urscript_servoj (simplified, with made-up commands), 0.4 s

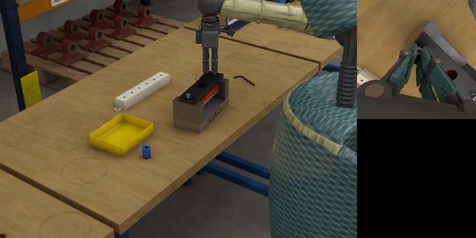R joints 93 49 100 101 95 102 -172, 751 -244 145, 0 0 -100, -70 71 0, 11. Torso joints 551. Base. Camera -605 1040 1051, 66 -55 -51, -65 -76 -3
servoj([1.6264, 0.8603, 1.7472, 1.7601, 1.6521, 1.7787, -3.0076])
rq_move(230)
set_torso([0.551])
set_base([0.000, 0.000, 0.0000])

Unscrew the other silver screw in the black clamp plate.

servoj([1.6250, 0.8624, 1.7476, 1.7629, 1.6495, 1.7735, -3.0078])
rq_move(200)
set_base([0.000, 0.000, 0.0004])
